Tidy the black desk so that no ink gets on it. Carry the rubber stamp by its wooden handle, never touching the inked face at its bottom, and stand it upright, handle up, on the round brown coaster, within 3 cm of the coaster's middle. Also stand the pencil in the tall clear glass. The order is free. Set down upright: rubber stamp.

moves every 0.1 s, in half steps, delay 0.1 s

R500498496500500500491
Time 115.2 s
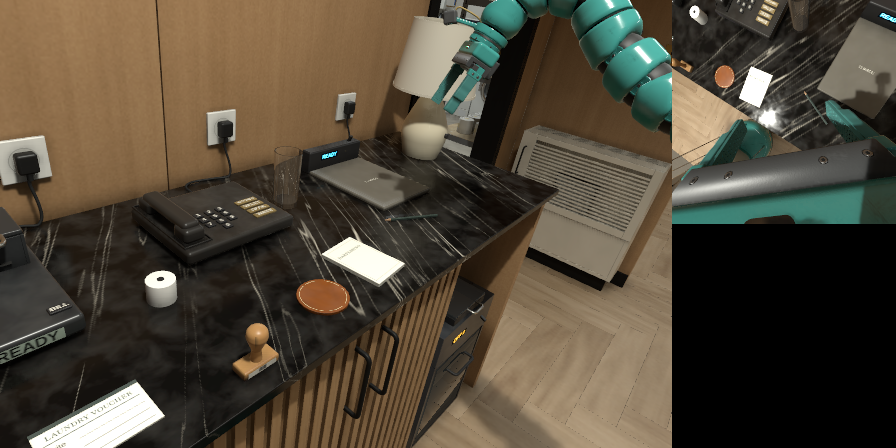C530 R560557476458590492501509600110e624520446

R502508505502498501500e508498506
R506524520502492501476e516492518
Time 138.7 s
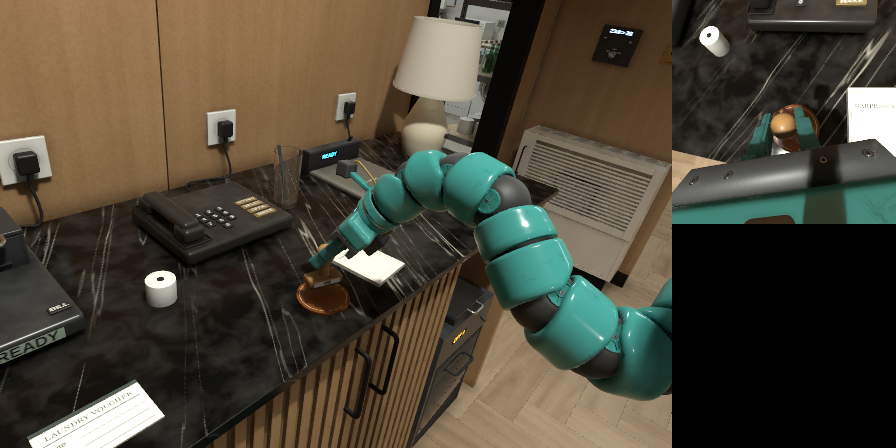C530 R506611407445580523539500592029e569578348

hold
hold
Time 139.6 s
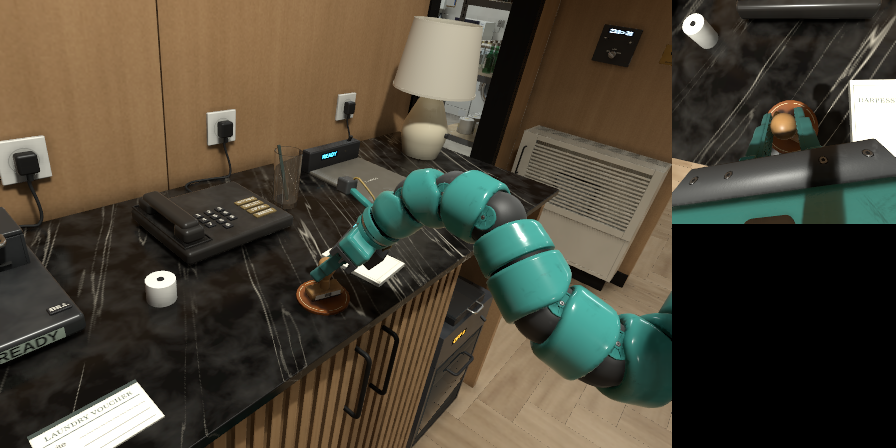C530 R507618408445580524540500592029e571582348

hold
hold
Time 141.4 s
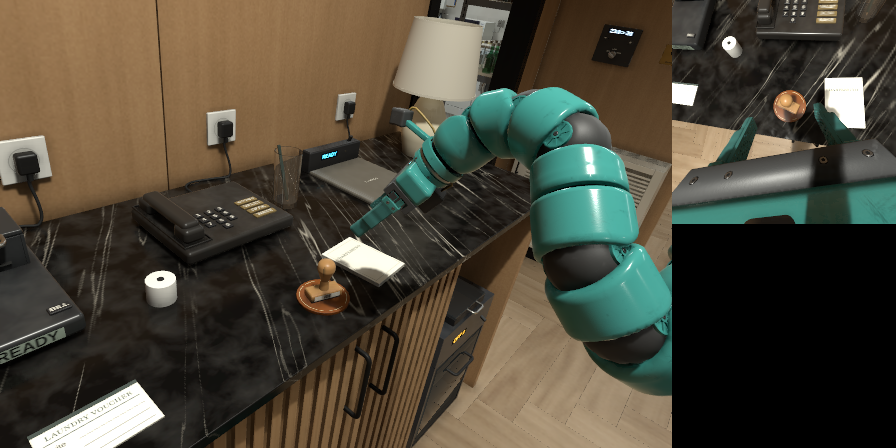C530 R522586401445580524540500592080e567556337

hold
hold
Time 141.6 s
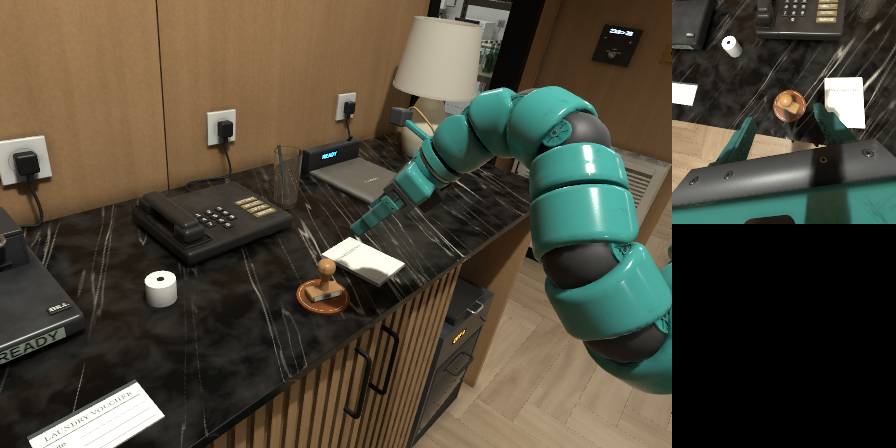C530 R522586401445580523540500592080e567556337

hold
hold
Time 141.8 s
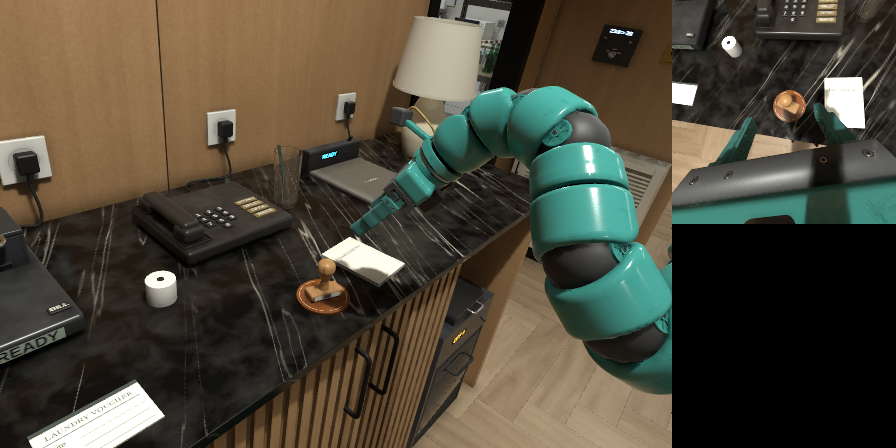C530 R522586401445580523540500592080e567556337

hold
hold
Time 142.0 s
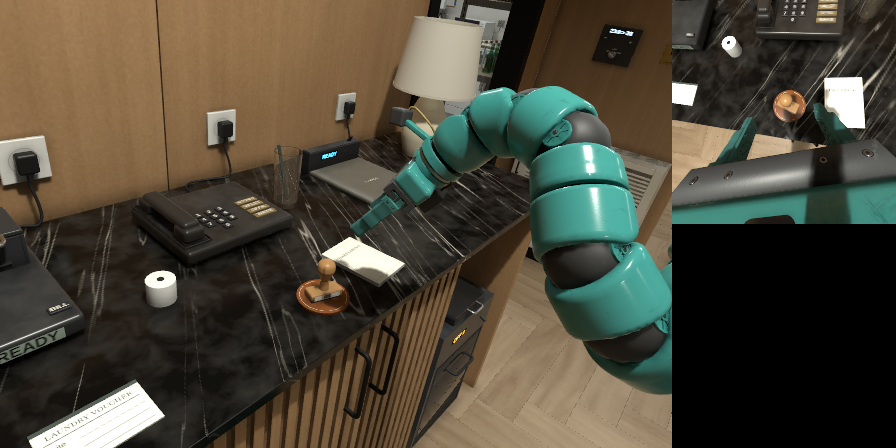C530 R522586401445580523540500592080e567556337

hold
hold
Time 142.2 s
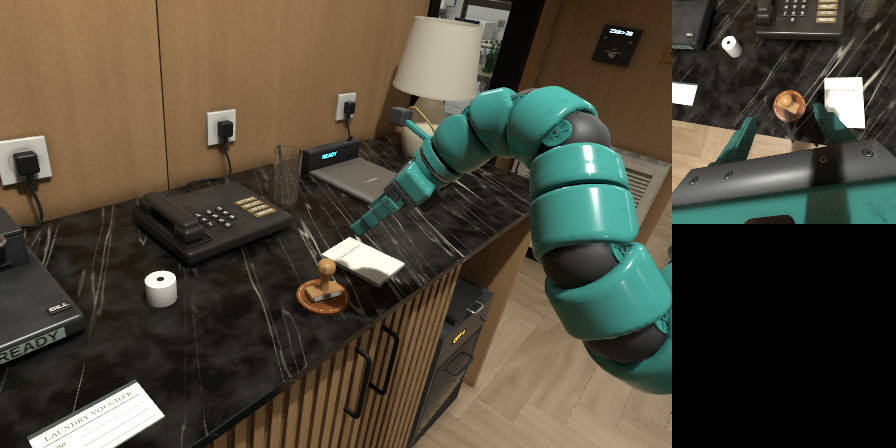C530 R522586401445580523540500592080e567556337

done
